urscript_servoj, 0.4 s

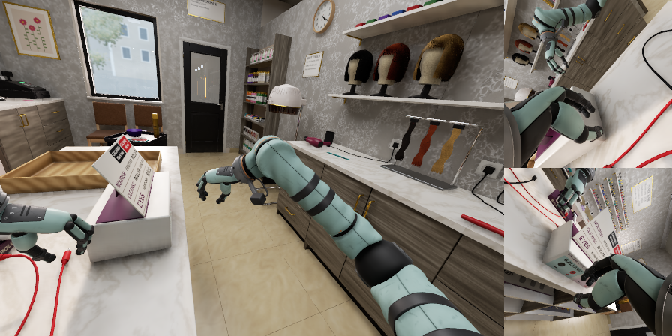R joints 83 50 -28 90 99 -83 6, 656 -113 1025, 38 8 -92, 43 86 25, 24, tips 13 21 105, 20 57 105, 5 58 105. L joints 87 69 -46 98 126 -78 -9, 582 156 989, 22 -4 -98, -23 97 -9, 26, tips 13 -20 104, 20 -58 105, 5 -58 105. Torso joints 136. Base. Camera 234 -34 1281, 86 -37 -36, -36 -93 10
servoj([1.4492, 0.8724, -0.4936, 1.5708, 1.7304, -1.4508, 0.1041]) # right
rq_move(179) # right
set_thumb([0.013, 0.021, 0.105]) # right
set_index([0.020, 0.057, 0.105]) # right
set_middle([0.005, 0.058, 0.105]) # right
servoj([1.5156, 1.2067, -0.7994, 1.7106, 2.2051, -1.3528, -0.1626]) # left
rq_move(173) # left
set_thumb([0.013, -0.020, 0.104]) # left
set_index([0.020, -0.058, 0.105]) # left
set_middle([0.005, -0.058, 0.105]) # left
set_torso([0.136])
set_base([0.000, 0.000, 0.0000])

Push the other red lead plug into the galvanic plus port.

servoj([1.4489, 0.8722, -0.4934, 1.5689, 1.7308, -1.4507, 0.1023]) # right
set_thumb([0.013, 0.021, 0.104]) # right
set_index([0.020, 0.058, 0.106]) # right
servoj([1.5280, 1.1380, -0.8171, 1.3758, 2.3744, -1.5662, -0.3790]) # left
rq_move(182) # left
set_thumb([0.012, -0.021, 0.104]) # left
set_index([0.020, -0.057, 0.105]) # left
